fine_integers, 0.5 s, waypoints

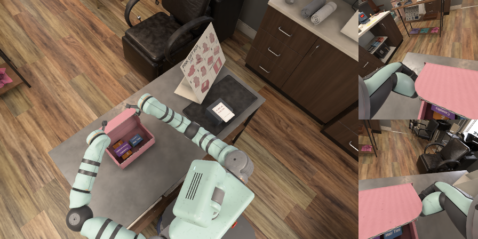R 607 -112 200, 7 45 -89, 64 -70 -30, 0, tips 23 34 103, 17 48 107, 4 41 101. L 609 106 199, 5 -45 -89, -66 -69 31, 0, tips 22 -32 103, 16 -47 106, 4 -42 101. Base. Camera 77 171 1252, 30 -35 -89, -70 -71 4
60696,-11218,20038,-25528,-9113,-3075,0,2289,3423,10259,1657,4824,10674,356,4114,10126,60858,10614,19944,25368,-9321,2948,0,2220,-3244,10265,1632,-4672,10624,398,-4191,10119,0,0,0

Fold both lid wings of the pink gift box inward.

55741,-10547,17038,-25046,-9872,-4565,0,1445,5680,9081,1554,1980,9142,384,3893,10037,55914,9870,16944,24931,-10046,4436,0,1573,-5620,9083,1563,-2054,9202,439,-4060,10109,10,7,-2
